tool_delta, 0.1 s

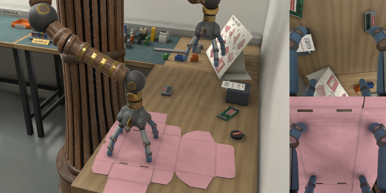R -24 839 1111, 0 100 0, -55 0 84, 195, tips 0 -110 179, 110 0 179, 0 110 179, -110 0 179. L 323 649 1613, 0 100 0, -94 0 -35, 195, tips 0 110 179, 110 0 179, 0 -110 179, -110 0 179. Base. Camera 1707, 1 49 87, 100 -2 0

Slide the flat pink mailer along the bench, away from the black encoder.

R500505510500500500500t500501500i500500500m500500500r500500500 L500499500500500500500 B500500500
